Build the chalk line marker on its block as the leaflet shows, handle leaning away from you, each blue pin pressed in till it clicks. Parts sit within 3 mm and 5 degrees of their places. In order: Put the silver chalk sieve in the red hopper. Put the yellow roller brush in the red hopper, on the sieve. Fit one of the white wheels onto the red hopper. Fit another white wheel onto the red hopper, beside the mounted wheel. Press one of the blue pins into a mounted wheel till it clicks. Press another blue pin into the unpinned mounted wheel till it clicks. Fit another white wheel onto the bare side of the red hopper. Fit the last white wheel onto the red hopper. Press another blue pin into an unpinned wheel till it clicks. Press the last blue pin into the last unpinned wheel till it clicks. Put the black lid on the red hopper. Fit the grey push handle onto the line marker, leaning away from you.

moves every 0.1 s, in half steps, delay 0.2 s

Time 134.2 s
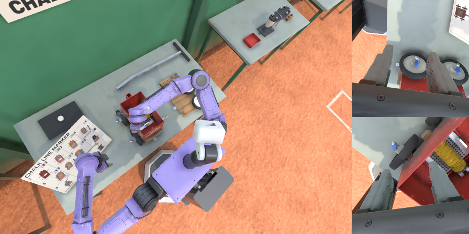C569 R485760324487599500503500600056e563686364 L451766273520597516437500578052e450731183

R590450609504550511500
R594464612504552511500
R597474614506552511500
R599486616506552511500
R599494616508550511500
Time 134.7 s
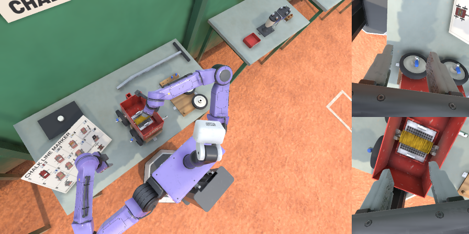C569 R502748344479597508536501593056e591682371 L451766273520597516437500578052e450731183

R599506616508550509500
R599514616510550508500
R601524615510552508500e606580502
R601532615512552508500e599602506
R601542613513552506500e589620508
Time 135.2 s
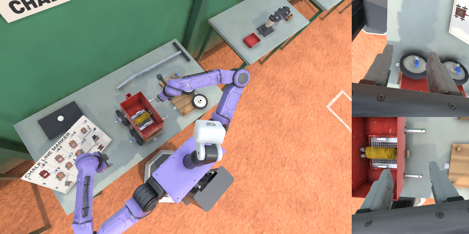C569 R521746367476595520566501575056e617690373 L451766273520597516437500578052e450731183

R598550612513552506500e580626501
R598560610513552504500e572626493
R597566606513552504500
R595574602515552503500
R594580598514552501500
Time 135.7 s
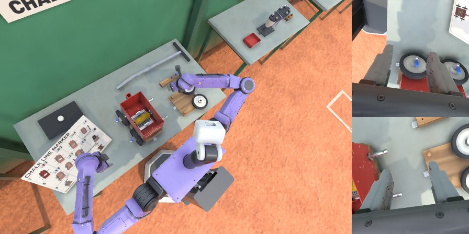C569 R540754389480591535587501548056e635713373 L451766273520597516437500578052e450731183

R589588595514552501500
R586594592514550499500
R583602586516550499500
R580608581516550499500
R575616573516552497500
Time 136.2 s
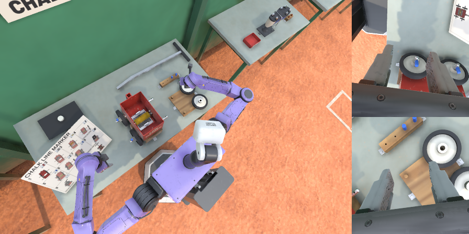C569 R558769408492587548599501516056e644734367 L451766273520597516437500578052e450731183

R570620568516552497500
R562622560515550495500
R554616551513544495500
R544596539511536496500
R531570527507526497500
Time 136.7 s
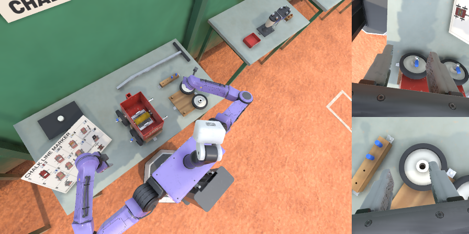C569 R572791423510582556598500481056e646737366 L451766273519597516437500578052e450731183

R517540515
hold
hold
R502502500
hold
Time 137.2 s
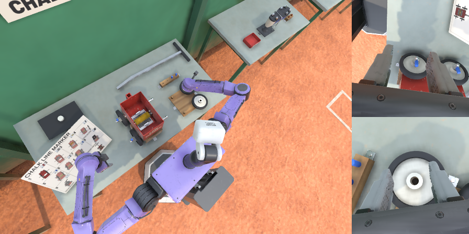C569 R578805428522579557593500464056e639727372 L451766273520597515437500578052e450731183

hold
R502512498
R502528498
R501550496
R499564496
R499560496
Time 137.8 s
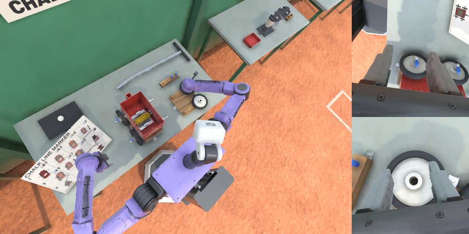C569 R579806428522579557593500464056e638727373 L451766273520597516437500578052e450731183

R499548496
R500526498
R500512498
hold
hold
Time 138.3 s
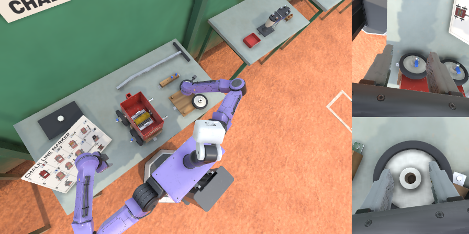C569 R579817427523579557593499464056e631724377 L451766273520597515437500578052e450731183

hold
R500500500500500500460
R500500500500500500460
R500500500500500500460
hold
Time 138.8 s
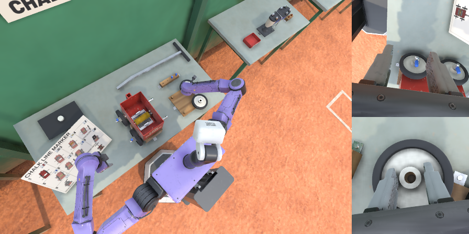C569 R579817427522579557593500464030e631723377 L451766273520597516437500578052e450731183

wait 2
R500494500
R500484502
R500464502
R500442500
R493424497496502503500
R486420492489504506500
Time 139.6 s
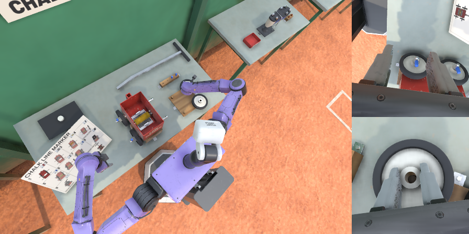C569 R579815428522579557593500464030e632724377 L451766273520597515437500578052e450731183

R473424489480506514500
R463432485471508518500
R452442483464508523500
R444446482458510526500
R435454482457510529500
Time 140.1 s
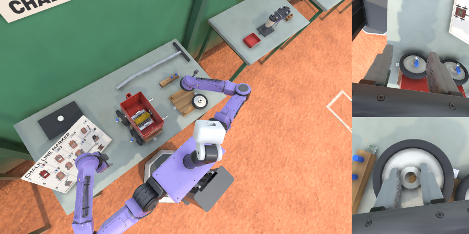C569 R575801426519585549592502461030e640728372 L451766273520597515437500578052e450731183

R429460481457510530500
R425472478459510532500
R422482474460510534500
R421496470460510534500
R420508466460510536500
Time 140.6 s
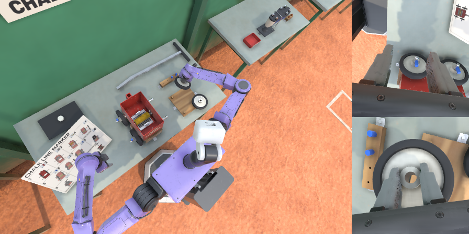C569 R563792422504597522589507454030e635720375 L451766273519597515437500578052e450731183

R422520466462510536500
R424528463462512538500
R428532463464512537500
R430536462465512539500
R434538462465512539500
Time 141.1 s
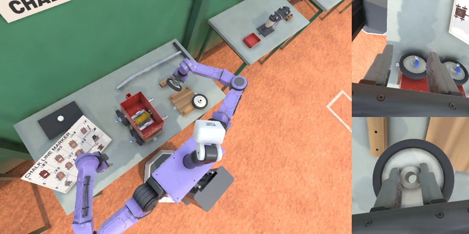C569 R548794416481598496583513446030e628718378 L451766273519597515437500578052e450731183

R436540463465512539500
R438542465467510541500
R440544464467510541500
R442544464469510542500
R444544464469512542500
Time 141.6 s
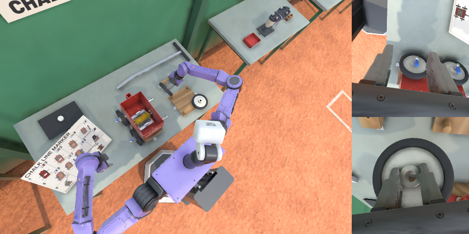C569 R534801409456586475574520436029e624722381 L451766273519597516437500578052e450731183

R449540469475512539500
R460534473480510532500
R472524483486506523500
R486516488
hold
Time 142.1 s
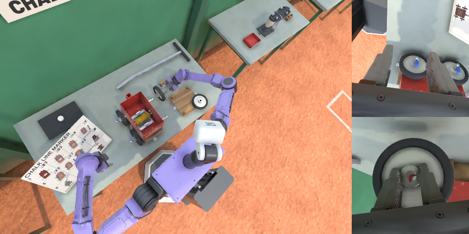C569 R523808402433565464563525427029e621730383 L451766273520597515437500578052e450731183

hold
hold
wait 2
R497498494498502500500
R490498488
R480496479
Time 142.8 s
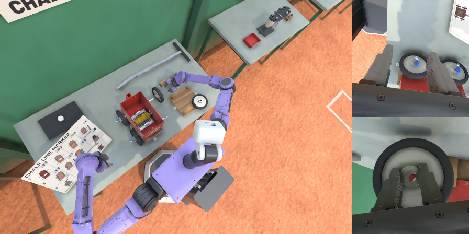C569 R521811401429560463561526425029e620732383 L451766273520597515437500578052e450731183

R470496471
R463496466
R456498461
R447498457
R438500451e473512507
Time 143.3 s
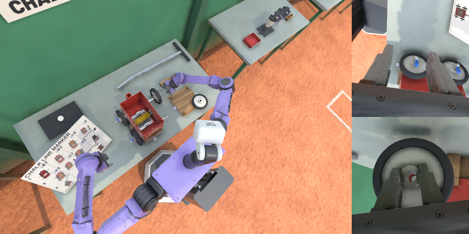C569 R517810397428559463560526424029e618732383 L451766273520597515437500578052e450731183

R438498453
R448498459
R460500469
R474500480
R486500488
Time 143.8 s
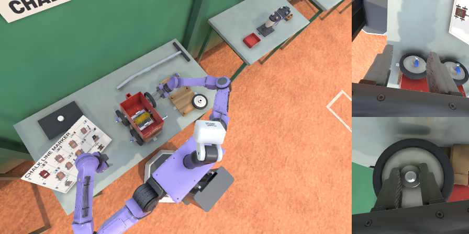C569 R506810388429560463560526424029e613733385 L451766272519597516437500578052e450731183

hold
hold
hold
hold
R496500499498500500523
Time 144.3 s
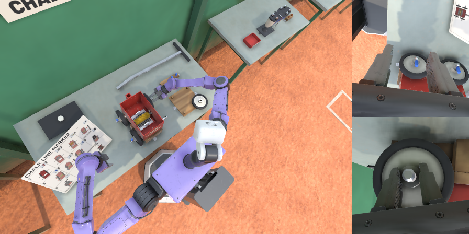C569 R503810385429560463560526424029e611733385 L451766273519597515437500578052e450731183

hold
hold
hold
hold
hold
R504496501
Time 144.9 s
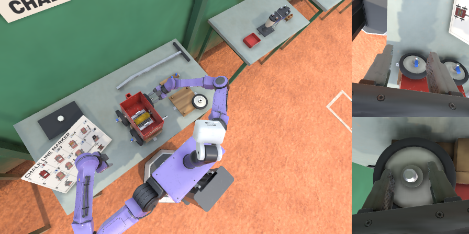C569 R503810385428559463560525424052e611734385 L451766273520597515437500578052e450731183

R511490504
R527480513502500500500
R546470520504500497500
R566468524506504491503
R580472524511506482500
R589484520515510471500
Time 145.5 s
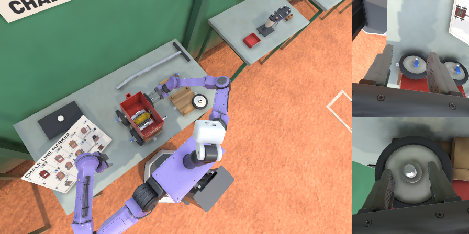C569 R506808387429560463560525424052e614732385 L451766273520597515437500578052e450731183

R594496515520512464500
R600504512522514457500
R601508509524514455500
R604508511524514455500
R604508511524514453500
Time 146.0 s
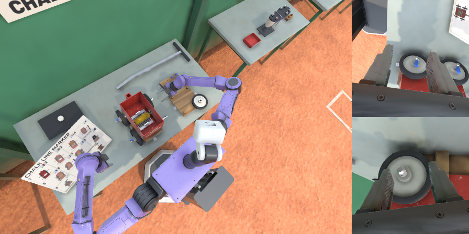C569 R523804391439575474560522423055e628726379 L451766273520597515437500578052e450731183

R604506513524516453500
R604506513524516453500
R606504513523516451500
R608504510521516451500
R608502510521516451500
